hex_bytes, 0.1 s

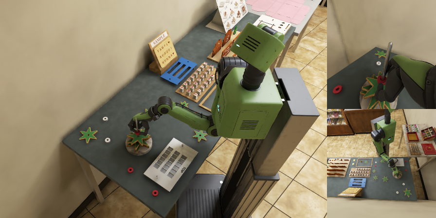R -124 1061 751, -18 91 -39, -91 0 42, 13, tips 18 26 106, 18 64 108, 6 44 68, -10 41 61. Base. Camera 1159, 1 76 65, 100 -1 0

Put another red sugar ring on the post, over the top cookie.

7D77FF85A800800800E3F800800800800800800800800800800800800800800800
